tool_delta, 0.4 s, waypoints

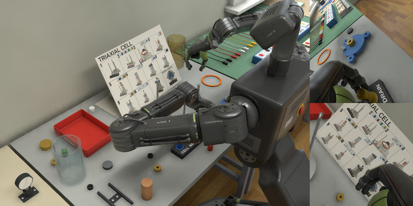R 181 767 1232, 1 100 0, -93 1 37, 33, tips 15 23 124, 24 71 125, 7 71 125, -10 40 66, -21 39 59. L 204 906 1037, 1 100 0, -67 0 -74, 13, tips 15 -35 124, 24 -63 125, 6 -62 125, -10 -43 57, -22 -41 52. Base. Camera 965, 0 62 79, 100 -1 0

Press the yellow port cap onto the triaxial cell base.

R501500500500500500501t500500500m500500500r500500499l500500500 L500501523500500500487t504467485i497517493m499516492r500500499l500499499 B500500500
